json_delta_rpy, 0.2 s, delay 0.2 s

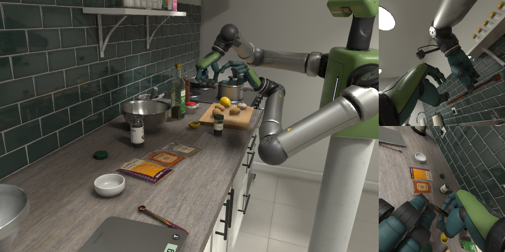R 571 -41 256, -6 -3 -100, 89 44 -7, 2, tips 18 34 106, 18 57 108, 6 45 65, -10 42 58, -22 41 53. L 507 -1 305, 94 27 -20, -18 -8 -98, 28, tips 15 -25 124, 24 -68 125, 6 -68 125, -10 -40 66, -21 -39 59. Camera 493 1142 515, 11 -93 -34, -99 -13 2

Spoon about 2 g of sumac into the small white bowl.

{"right": {"position": {"x": 0.7, "y": -14.8, "z": 11.9}, "rotation": {"roll": -0.1, "pitch": 0.2, "yaw": -0.3}, "grip": 0.00}, "left": {"position": {"x": -0.3, "y": -14.2, "z": 2.9}, "rotation": {"roll": 0.5, "pitch": -1.6, "yaw": -0.6}}}
